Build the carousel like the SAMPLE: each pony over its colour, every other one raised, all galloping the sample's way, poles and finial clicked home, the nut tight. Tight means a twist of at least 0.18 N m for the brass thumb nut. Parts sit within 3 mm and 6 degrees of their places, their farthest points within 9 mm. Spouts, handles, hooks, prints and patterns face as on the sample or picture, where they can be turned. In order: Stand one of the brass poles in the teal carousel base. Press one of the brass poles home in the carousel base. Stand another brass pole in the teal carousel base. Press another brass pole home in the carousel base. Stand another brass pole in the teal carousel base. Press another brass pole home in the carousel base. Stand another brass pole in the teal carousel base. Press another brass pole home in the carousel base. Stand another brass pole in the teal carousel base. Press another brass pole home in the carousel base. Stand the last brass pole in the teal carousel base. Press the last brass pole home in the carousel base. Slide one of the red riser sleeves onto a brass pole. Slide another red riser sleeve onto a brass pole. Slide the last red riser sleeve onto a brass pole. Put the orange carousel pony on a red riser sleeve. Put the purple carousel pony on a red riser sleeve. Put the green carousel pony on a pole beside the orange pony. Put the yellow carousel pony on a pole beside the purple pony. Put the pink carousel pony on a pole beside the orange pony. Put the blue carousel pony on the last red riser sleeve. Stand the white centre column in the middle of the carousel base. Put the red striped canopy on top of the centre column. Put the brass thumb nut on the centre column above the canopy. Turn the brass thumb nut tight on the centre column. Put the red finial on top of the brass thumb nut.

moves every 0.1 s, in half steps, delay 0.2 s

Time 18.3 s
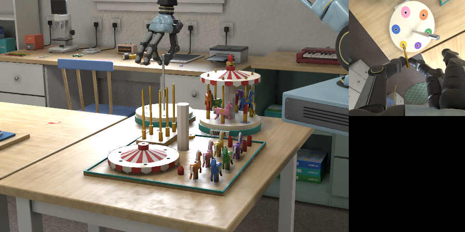C515 R487580791492599494418490443002t500487675i530596676m500512678r470595676e578485720

R502514501
R500514500
R500514500
R500514500
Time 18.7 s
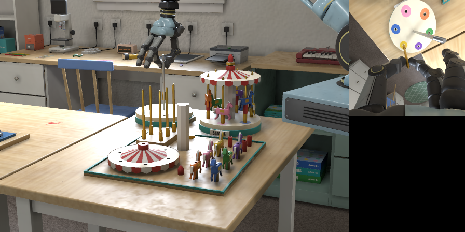C515 R488584791490599495419489443002t500487675i530596676m500512678r470595676e579485721

R500512500
R500508500
hold
hold
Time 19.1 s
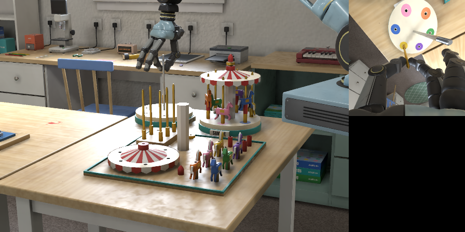C515 R488586791490599495419489443002t500487675i530596676m500512678r470595676e579486721

hold
R500504500
R500510500t500508497i500499500m500486495
R500512500t500503499m500495498
R501510498t500499500i500501500m500501500
R501504498i500501500
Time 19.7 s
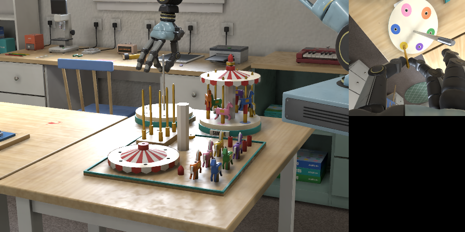C515 R488587791490599495419489443003t500487675i530595676m500512678r470595676e579486722

R500504500t500499500
R500518500t500499500m500500499
R500538500499500502500t500497500m500503500
R500564500495500504500t500493500i500509495m500506500r500510495
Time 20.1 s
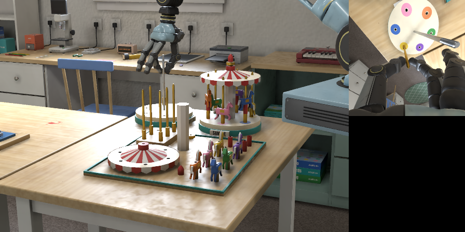C515 R488589791490599495419489443006t500485676i530596676m500514678r470595676e578487722

R500582500494500505500i500517490r500517491
R498588499i500517490m500503500r500517490
R498576499498500503500t500498500i500516489r500516489
R498556499i500513490r500513490
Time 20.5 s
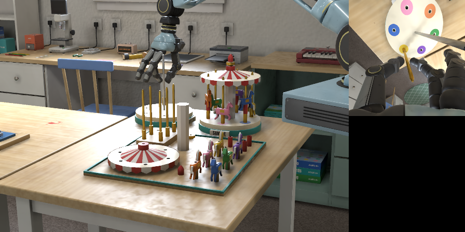C515 R488600791489599492419486443016t500480676i530603672m500519678r470603672e578493725

R502540501i500510492r500510493
R500530500r500506495
R498528499i500503497r500504497
R500528500r500501499
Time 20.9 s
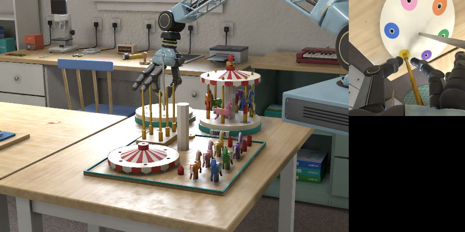C515 R488613791487599490419484444018t500478676i530621660m500520678r470621660e577499728

R501532498r500504496
R502532497i500501499r500502498
hold
hold
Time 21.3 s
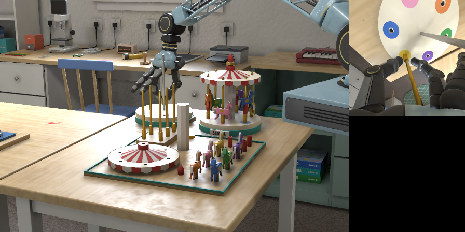C515 R487615791487599491419484443018t500478676i530624657m500520678r470624658e577501729

hold
R502514497
R501494498
R501454498
R501410498
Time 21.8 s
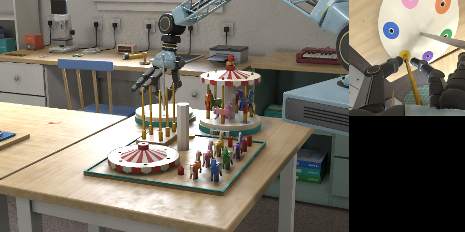C515 R488615791487599491419484443018t500478676i530624657m500520678r470625657e577500728

R500374500
R500370500t500499500m500501500
R500374497500502500500
R501378488500504500500
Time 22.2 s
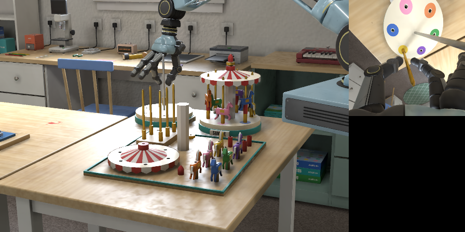C515 R488597791487599491419484443018t500478676i530624657m500520678r470625657e579492726

R504390468498512499500
R507406446500522497500
R510428421500532497500
R511444407500538497500
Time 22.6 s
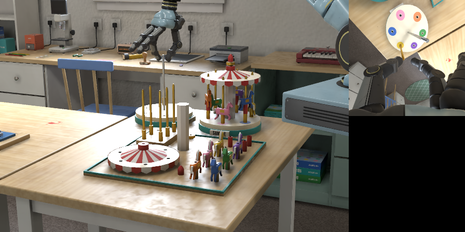C515 R488573786486599492416484448020t500477676i530624657m500520678r470625657e582480719

R513464398500540497500
R514478396501540496500
R514488392501540496500
R513496391500540497500
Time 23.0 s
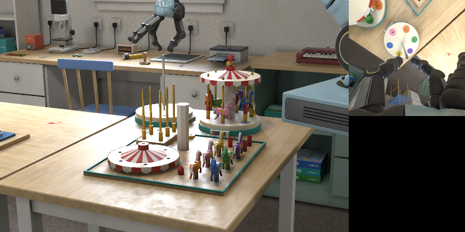C515 R491563768486599496405486473020t500477676i530624657m500521678r470625657e587461705

R514504392500540497500
R514510392500538497500
R514518389498536496500
R514524389498536496500
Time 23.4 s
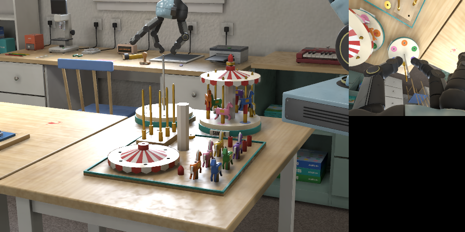C515 R494563745487599501401487501020t500477676i530624657m500521678r470625657e589447688

R514530389500534497500
R513536393500530497500
R512542405500522497500
R511544424498514499500
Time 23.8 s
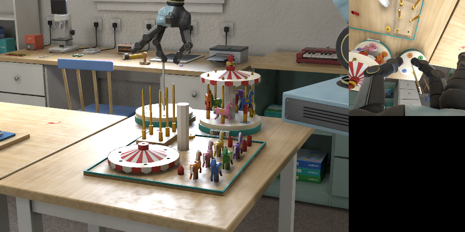C515 R497568723489599503404489526020t500477676i530624657m500521678r470625657e589439674

R506536448498506499500
R504526468
R501514488
hold
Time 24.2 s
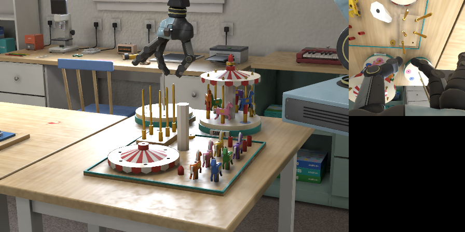C515 R498576709490599504407490534020t500477676i530624657m500521678r470625657e588437667

hold
R500500500
hold
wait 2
R500516500
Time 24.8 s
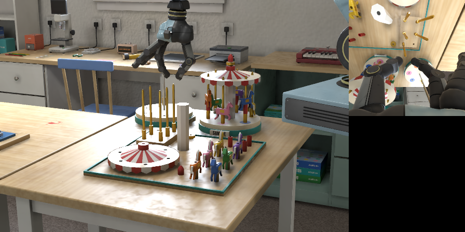C515 R499577708491599504407490534020t500477676i530624657m500521678r470625657e587437667

R501534498
R500554500
R500558500t500502500m500498500
R500550500t500505500m500495500
R500534500t500505500m500495500
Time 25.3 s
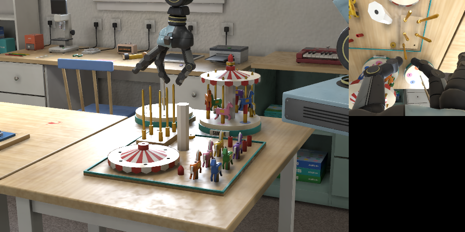C515 R499584708491600503407490534020t500477676i530624657m500521678r470625657e584439669

Rt500505500m500495500
R501504498t500505500m500495500
Rt500505500m500495500
Rt500505500m500495500
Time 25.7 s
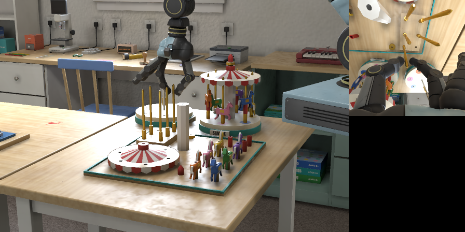C515 R498591708491600503406490534011t500482676i530624657m500516678r470625657e580442671

R500498500t500502499m500497499
R500486500t500505497i500497503m500490495r500496504
R499472502500502500500t500509495i500494505m500484492r500493506
R492460507500506500500t500511495i500493506m500483492r500493506
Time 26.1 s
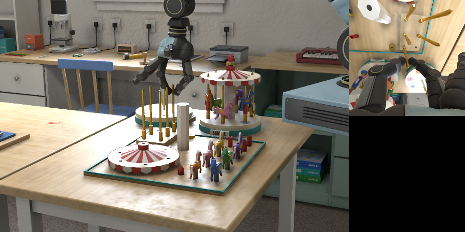C515 R499591708491599504407490534005t500485676i530624657m500513679r470625657e581442671

R484458515500512500500i500492506r500492506
R467462538500526500500i500492506r500492506e492506504
R455468559500540500500i500492506r500492506
R451480578500550500500i500492505r500492505
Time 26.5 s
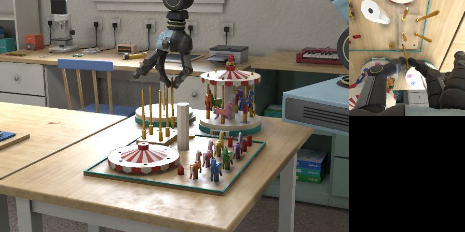C515 R497584709491599504408490538003t500486675i530617663m500511678r470618663e583440669

R452488583500554500500i500492505r500492505
R454492587500554500500i500492505r500492505
R455494589503552500500i500492505r500492505
R457498593503552500500i500492504r500493504
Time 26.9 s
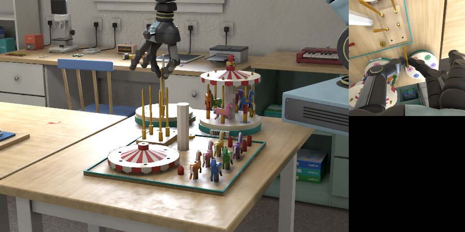C515 R488579723492600506425490566003t500486675i530608669m500511678r470607670e576445672

R459500594502550501500i500493503r500496502
R460504599502548501500
R463504605502546501500i500496502r500498501
R467504607502544501500
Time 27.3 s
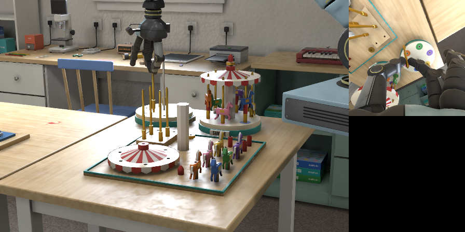C515 R479578742496600508454491588003t500486675i530598675m500511678r470600675e565455678

R473504612502538501500
R483506609502528501500
R491504597502518501500
R498502570
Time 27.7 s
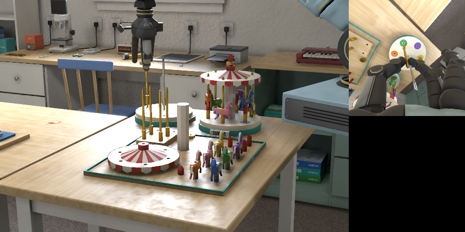C515 R472579763499600509483491598003t500486675i530594676m500511678r470598675e555470687

R501500546502502501500
R502500521
hold
hold
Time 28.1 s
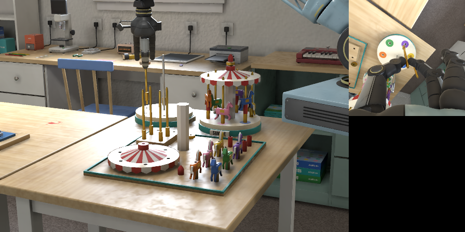C515 R471580779499600509492491599002t500486675i530594677m500511678r470598675e552481696

hold
hold
hold
hold
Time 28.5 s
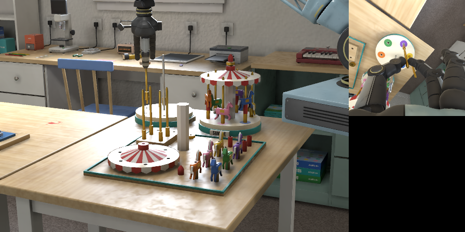C515 R471580780499600510491490599002t500486675i530594677m500511678r470598676e552481696

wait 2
R497508498
R494514498
R496518499501500498500
R500514500
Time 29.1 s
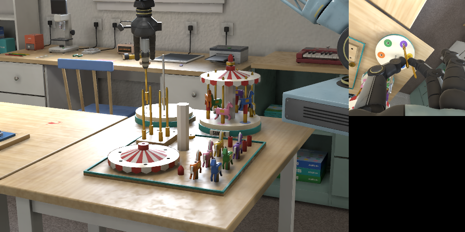C515 R470581780499600510491490599002t500486675i530594677m500511678r470598676e552481696

R501514498
R500514500
R500514500
R500512500
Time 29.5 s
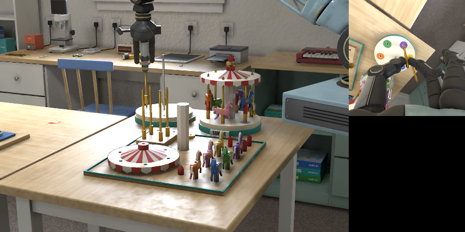C515 R470584780500599510491490599002t500486675i530594677m500511678r470598676e551483696

R501508498
hold
R500500500
hold
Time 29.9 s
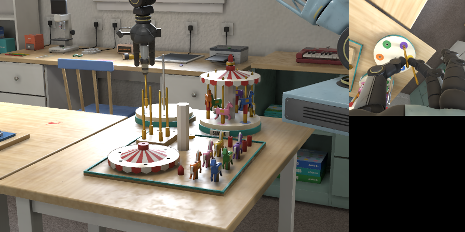C515 R470586780500599510491490599002t500486675i530594677m500511678r470598676e551484697

hold
R500506500
R500510500t500508497m500488495
R500512500t500503499m500496498
R500508500t500499500m500501500
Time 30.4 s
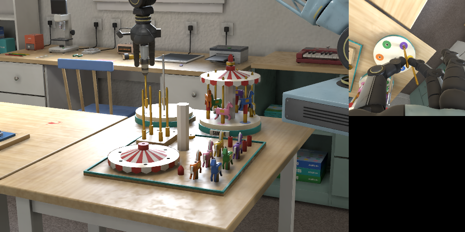C515 R470587780500599510491490599003t500486675i530594677m500511678r470598676e551484697

hold
R501506498t500499500
R501520498t500499500m500500499
R501538498502500501500t500497500m500503500
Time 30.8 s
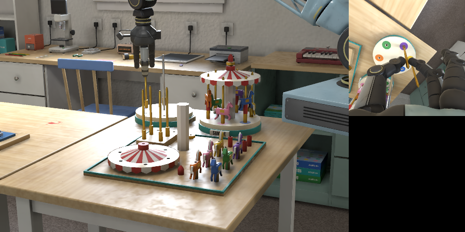C515 R470588780500599510491490599006t500485675i530594677m500513678r470598676e550485697

R502566501506500502500t500494500i500510495m500506500r500509495
R502582501509500501500i500519490r500516491
R501586498507500500500i500523486r500516490
R500580500504500501500r500513491
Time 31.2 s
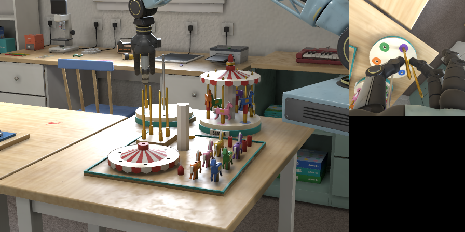C515 R470598780499599513492487599013t500481676i530599674m500517678r470602673e549486697

R502560501i500512491
R502542501i500508493r500507494
R500530500i500506495r500505496
R500528500r500505496
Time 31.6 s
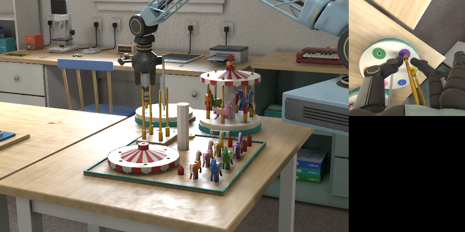C515 R470613780499599515491485598018t500478676i530620661m500519678r470616664e546492698

R503528500
R503536500r500505496
R503534500r500504496
R504534498498500499500
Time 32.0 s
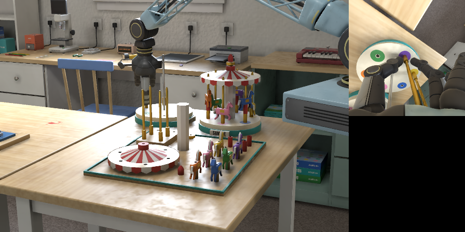C515 R470615780498599516492484598018t500478676i530625657m500519678r470621660e545494698

hold
hold
R503518500
R503498500
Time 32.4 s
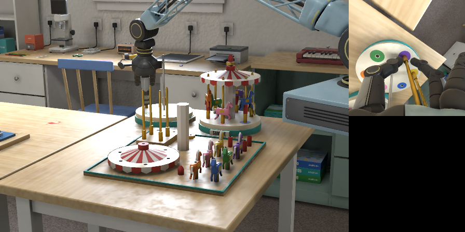C515 R470615780498599517492483598018t500478676i530625657m500519678r470624657e545494698

R503458500
R503412500
R500374500
R498368499t500499500m500501500
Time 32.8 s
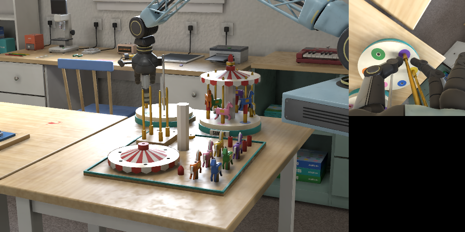C515 R470611780499599516491484598018t500478676i530625657m500519678r470624657e545492697

R498372496
R501376488498496499500e528450486
R504392471498490499500
R508416449498484499500
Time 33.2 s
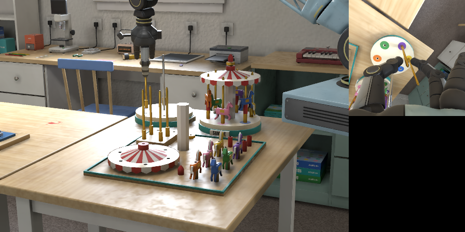C515 R470584779498599516492484598019t500478676i530625657m500520678r470624657e550481693

R510444418497476498500
R511464397497470498500
R512484388496466499500
R512500385496466499500
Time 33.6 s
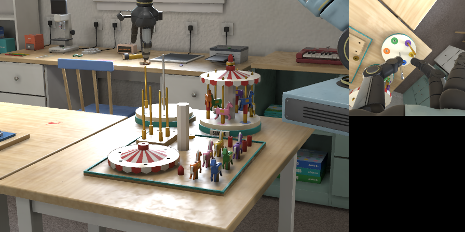C515 R472568767497599515478485596019t500477676i530625657m500520678r470624657e557467687

R515512385497468498500
R513518383497470498500
R514522382495472496500
R516526383494474498500
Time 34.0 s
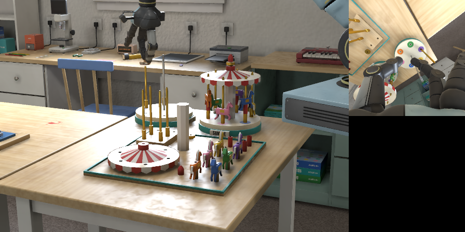C515 R474569743494599512456486589020t500477676i530625657m500520678r470624657e564454676

R514530382496478499500
R513528383498480499500
R512522392498486499500
R510516408498492499500
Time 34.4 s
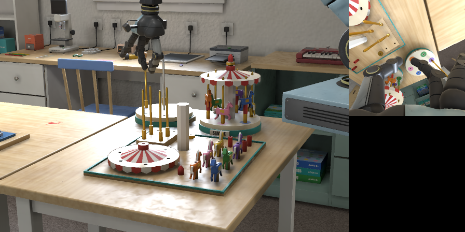C515 R477574719493599509441488580020t500477676i530625657m500520678r470624657e569447667

R507510436498496499500
R505506459
R501502481
hold
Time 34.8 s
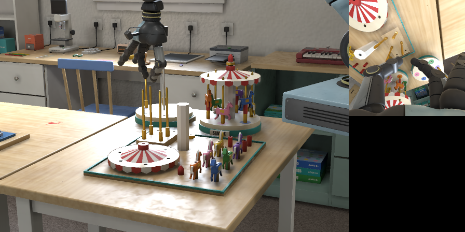C515 R479577702493599509436489576020t500477676i530625657m500520678r470624657e571443660

R502498501
hold
hold
hold
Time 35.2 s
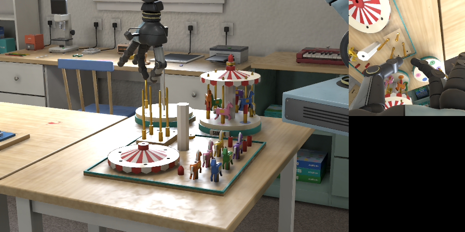C515 R480578701493599508436489576020t500477676i530625657m500520678r470624657e571443659

hold
R500516500
R500534497
R500554497
R500558500t500501500m500499500
R502550501t500504500m500496500
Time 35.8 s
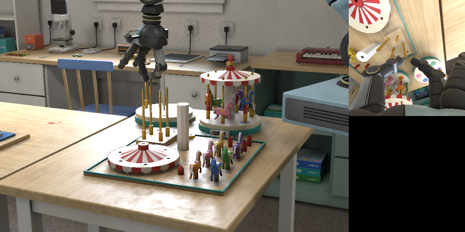C515 R480581701493599508436490576020t500477676i530625657m500520678r470624657e570444659

R500534500
R501516498t500504500m500496500
Rt500504500m500496500
Rt500504500m500496500
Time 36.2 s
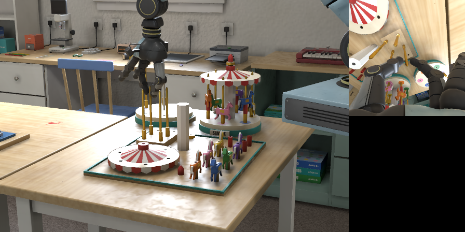C515 R479591701494599508436490576014t500480676i530625657m500517678r470624657e565447661

Rt500504500m500496500
Rt500504500m500495500
R500496500t500499500m500499500
R500484500t500504498i500499501m500493497r500498502
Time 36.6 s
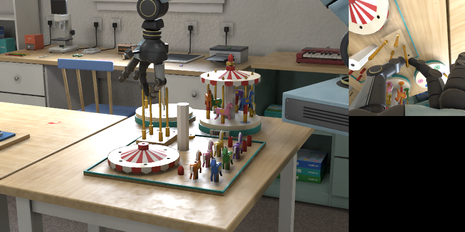C515 R480591700493599508436490576006t500484676i530625657m500513678r470624657e565447661

R499466502t500508497i500495504m500487494r500493506
R500448503t500511495i500491508m500484492r500493506
R503438510r500492506
R511436533498494499500t500511496i500492506m500484493r500492506
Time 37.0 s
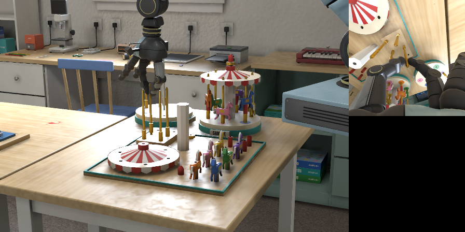C515 R479588701493599508436490576004t500485675i530623659m500512678r470622659e567446661

R520438564498490499500i500492506r500492506
R529446596500486500500i500492506r500492505
R536456613500484500500i500492505r500492505
R539464623500482500500i500496502r500492505
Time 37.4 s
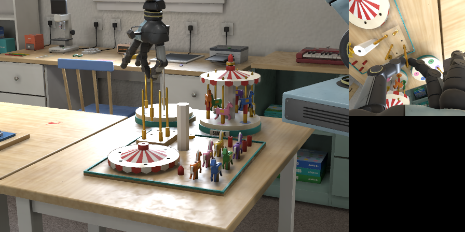C515 R481575707493599508434490574003t500486675i530613667m500511677r470613666e573442662

R540474625500482500500r500492505
R540482625500482500500i500496502r500492505
R541488624500484500500i500494503r500494503
R541498627500484500500
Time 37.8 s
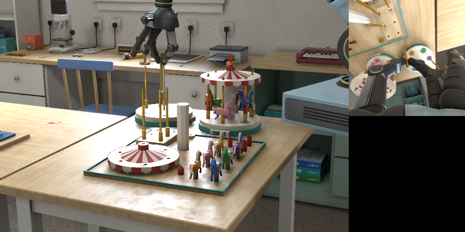C515 R489568731492599507425490565002t500486675i530606671m500511677r470603672e579443671

R541506627500484500500i500495503
R540520625500486500500i500495502r500498500
R537532619502488501500
R532546602502492501500
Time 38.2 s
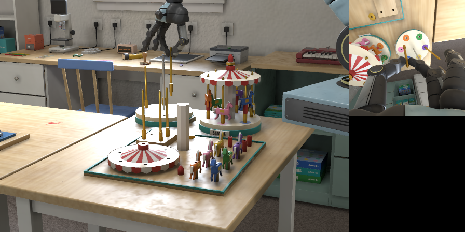C515 R497567757492600505418490556002t500486675i530600674m500511677r470597676e582448685

R526552580502494501500i500498501r500499501
R515548551e501534543
R508534526
R502516507
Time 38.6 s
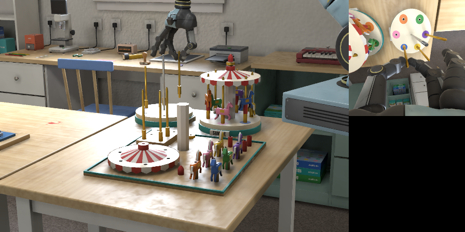C515 R504575778491600504414490550002t500486675i530596676m500511677r470595676e582458699

hold
hold
hold
hold
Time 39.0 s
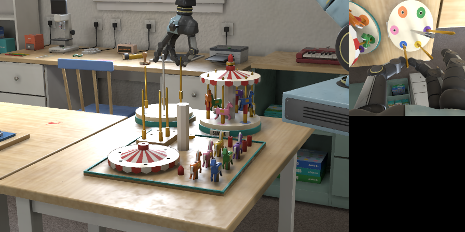C515 R505580781491599505414490550002t500486675i530595676m500511677r470595677e582461702

R500500500
hold
hold
hold
